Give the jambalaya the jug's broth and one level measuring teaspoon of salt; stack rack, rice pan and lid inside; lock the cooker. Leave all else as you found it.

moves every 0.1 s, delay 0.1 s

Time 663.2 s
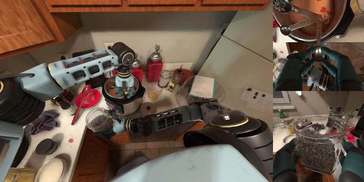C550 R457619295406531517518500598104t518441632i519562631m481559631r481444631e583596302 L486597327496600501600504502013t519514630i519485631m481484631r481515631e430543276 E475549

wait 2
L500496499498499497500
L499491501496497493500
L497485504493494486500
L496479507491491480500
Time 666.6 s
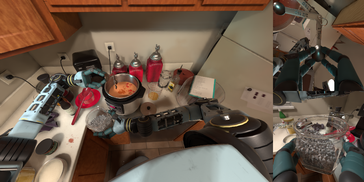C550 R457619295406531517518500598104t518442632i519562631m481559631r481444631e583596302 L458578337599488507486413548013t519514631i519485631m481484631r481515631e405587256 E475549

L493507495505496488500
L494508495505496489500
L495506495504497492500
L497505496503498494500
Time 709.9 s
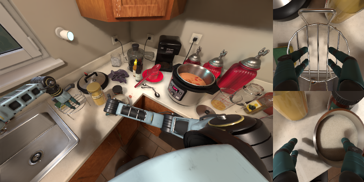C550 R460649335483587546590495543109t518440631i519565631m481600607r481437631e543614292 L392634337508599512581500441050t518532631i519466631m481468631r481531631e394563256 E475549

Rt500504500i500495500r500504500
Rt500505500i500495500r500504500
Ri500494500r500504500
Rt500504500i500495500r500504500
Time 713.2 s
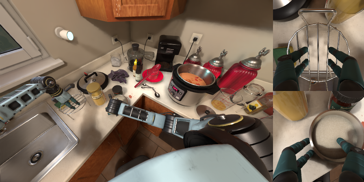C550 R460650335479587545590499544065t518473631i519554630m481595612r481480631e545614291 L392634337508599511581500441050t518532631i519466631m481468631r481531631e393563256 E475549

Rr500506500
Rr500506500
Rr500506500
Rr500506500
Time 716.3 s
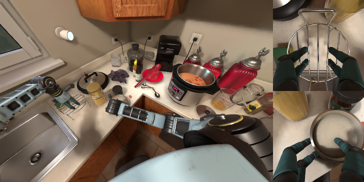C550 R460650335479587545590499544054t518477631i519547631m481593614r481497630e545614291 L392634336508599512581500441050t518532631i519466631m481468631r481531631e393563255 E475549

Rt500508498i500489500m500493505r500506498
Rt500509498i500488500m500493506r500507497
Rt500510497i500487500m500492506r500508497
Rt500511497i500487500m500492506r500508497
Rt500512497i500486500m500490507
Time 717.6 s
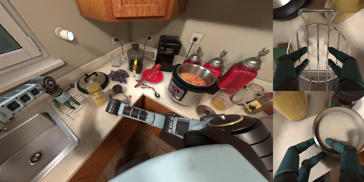C550 R460650335479587545590499544016t518491628i519523629m481577624r481519620e545614291 L392634336508599511581500441050t518532631i519466631m481468631r481531631e393563255 E475549

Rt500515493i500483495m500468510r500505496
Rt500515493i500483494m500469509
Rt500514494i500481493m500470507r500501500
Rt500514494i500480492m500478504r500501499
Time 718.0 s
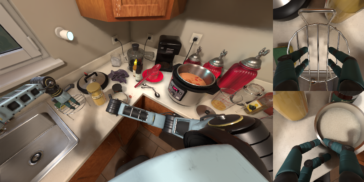C550 R460650334479587545590500543003t518499626i519518628m481555632r481523616e545614291 L392634336508599511581500441050t518532631i519466631m481468631r481531631e393563255 E475549

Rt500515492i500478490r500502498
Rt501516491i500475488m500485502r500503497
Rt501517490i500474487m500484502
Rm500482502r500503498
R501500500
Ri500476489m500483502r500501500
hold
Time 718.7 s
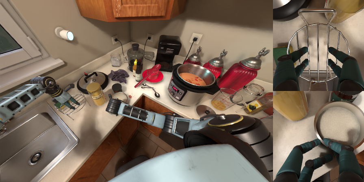C550 R460649334479587544590500544002t518500627i519518629m481550634r481527613e545614291 L392634336508599511581500441050t518532631i519466631m481468631r481531631e393563255 E475549

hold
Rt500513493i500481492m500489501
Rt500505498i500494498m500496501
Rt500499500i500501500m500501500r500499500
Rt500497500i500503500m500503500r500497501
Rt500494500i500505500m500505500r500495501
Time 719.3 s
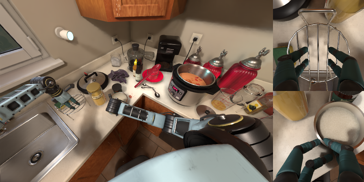C550 R460649334479587544590500544004t518499628i519519629m481551634r481527613e545614291 L392634336508599511581500441050t518532631i519466631m481468631r481531631e393563255 E475549

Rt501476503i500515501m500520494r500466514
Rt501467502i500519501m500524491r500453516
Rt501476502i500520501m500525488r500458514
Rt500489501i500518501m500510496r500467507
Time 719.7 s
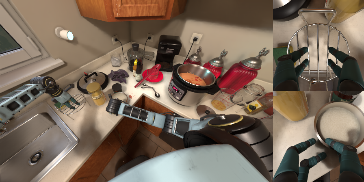C550 R460649334478587544590500544032t518479630i519527629m481565631r481504624e545614291 L392634336508599511581500441050t518532631i519466631m481468631r481531631e393563255 E475549

Rt500499501i500514501m500497502r500481503
Ri500510501m500489506r500488501
Rm500487505r500493500
Ri500503501m500488503
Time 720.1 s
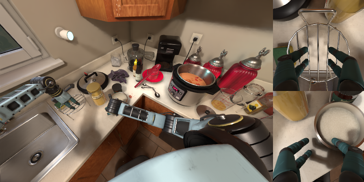C550 R460649334478587545590500544058t519469631i519542631m481570629r481472631e545614291 L392634336508599511581500441050t518532631i519466631m481468631r481531631e393563255 E475549

Ri500501501m500489501
Ri500499501m500489500
Ri500498501m500490500
Ri500497501m500490500
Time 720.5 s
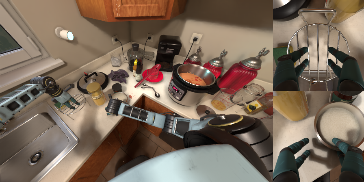C550 R460649334479587545590500544058t519469631i519543631m481556631r481469631e545614291 L392634336508599511581500441050t518532631i519466631m481468631r481531631e393563255 E475549

Ri500496501m500490500
Ri500495500m500490500
Ri500494500m500489500
Ri500493500m500489500
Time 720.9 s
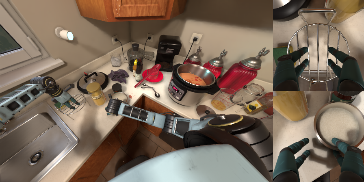C550 R460649335479587545590499544057t519469631i519541631m481545631r481469631e545614291 L392634336508599511581500441050t518532631i519466631m481468631r481531631e393563255 E475549

Ri500492500m500489500
Ri500491500m500490500
Ri500491500
Ri500490500
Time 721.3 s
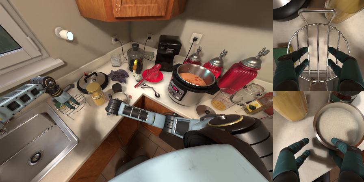C550 R460649335479587545590499544055t519469631i519539631m481534631r481469631e545614291 L392634336508599511581500441050t518532631i519466631m481468631r481531631e393563255 E475549

hold
Ri500491500
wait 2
R499497498t500487500i500507501m500513500r500487500
R498491497t500476500i500523501m500525500r500475500
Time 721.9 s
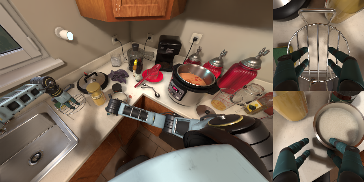C550 R460649335479587545590499544050t519469631i519535631m481531631r481469631e545614291 L392634336508599511581500441050t518532631i519466631m481468631r481531631e393563255 E475549

R497479497t500468500i500538496m500532500r500468500
R499468499t500462491i500545486m500540491r500460491
R505467509500501500500t500467487i500538483m500536486r500463487
R511472520500502500500t500477488i500521489m500526487
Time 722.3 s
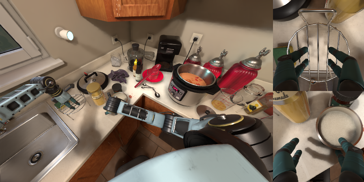C550 R460642334478587544590500544112t519430628i519573627m481567630r481433629e543613292 L392634336508599511581500441050t518532631i519466631m481468631r481531631e393563255 E475549

R515482528r500486492
R516488530501502500500t500496497i500501499e506492515
R516492529501502500500
R515494526501502500500
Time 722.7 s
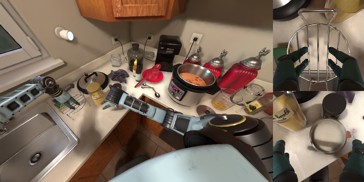C550 R464636343479587545591500542112t519414619i519587619m481586619r481414619e545611297 L392634336508599511581500441050t518532631i519466631m481468631r481531631e393563255 E475549

R512495520500502500500
R509497513
hold
hold
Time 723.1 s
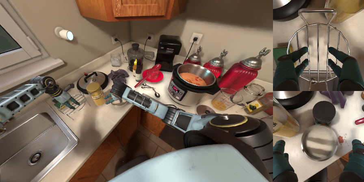C550 R468634350480587545592500540112t519414619i519586619m481586619r481413619e547610298 L392634336508599511581500441050t518532631i519466631m481468631r481531631e393563254 E475549

R501499500
hold
hold
R501504499
R500510499
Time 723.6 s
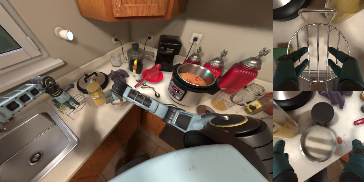C550 R468634351480587545592500540112t519414619i519586619m481586619r481413619e547610298 L392634336508599511581500441050t518532631i519466631m481468631r481531631e393563255 E475549

R500520500499500499500
R499528501498500499500
R499532501498500499500
R500531500
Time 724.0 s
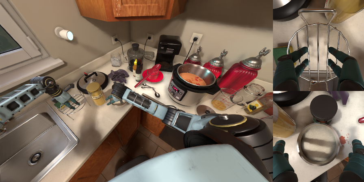C550 R467643351482588544592499540112t519414619i519586619m481586619r481413619e546611297 L392634336508599511581500441050t518532631i519466631m481468631r481531631e393563255 E475549

R500523500499500500500
R501514499e500499500
R501507499
hold
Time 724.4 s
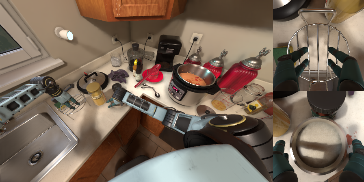C550 R467650351482588543592500540112t519414619i519586619m481586619r481413619e546611296 L392634336508599511581500441050t518532631i519466631m481468631r481531631e393563255 E475549

hold
hold
Rt500506503i500495502m500495502r500504501
Rr500504501
Rt500505503i500495502m500495502r500504502
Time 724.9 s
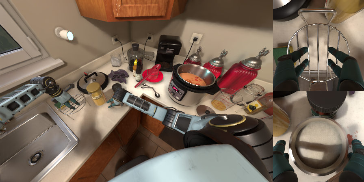C550 R467650351482588543592500540112t519418621i519583620m481583620r481416620e547611296 L392635336508599511581500441050t518532631i519466631m481468631r481531631e393563255 E475549

Rt500506504i500494504m500494504r500506504
Ri500495504m500495504r500506504
Rt500504503
Rt500504503i500496503m500496503r500505504
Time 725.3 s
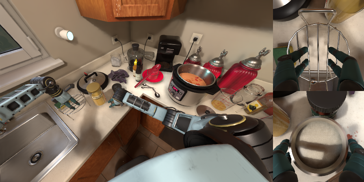C550 R467650351482588543592500540112t519423624i519578624m481578624r481422624e547611296 L392635336508599511581500441050t518532631i519466631m481468631r481531631e393563255 E475549

Rt500499499i500499500m500495503r500504503
Rm500494504r500504503
Rr500506504
Ri500501500m500495503r500506503
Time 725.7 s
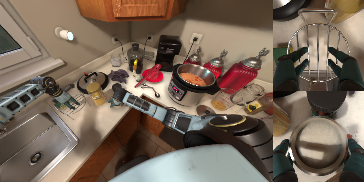C550 R467650351482588543592500540112t519422624i519577624m481573627r481427627e547611296 L392635336508599511581500441050t518532631i519466631m481468631r481531631e393563255 E475549

Rt500499499i500501499m500500499r500506503
Rt500502501i500495502m500492503r500508503
Rt500513506i500479508m500475507r500525507
Rt500523508i500463510m500458508r500541506
Rt500525507i500459509m500454506r500546505
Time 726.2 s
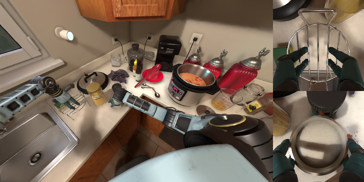C550 R467650351482588543592500540112t519425625i519575625m481568629r481432630e547611296 L392635336508599511581500441050t518532631i519466631m481468631r481531631e393563255 E475549

Rt500524507i500459509
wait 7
R502494498 L502492498
R503485494 L503484497
R504469488 L506468495
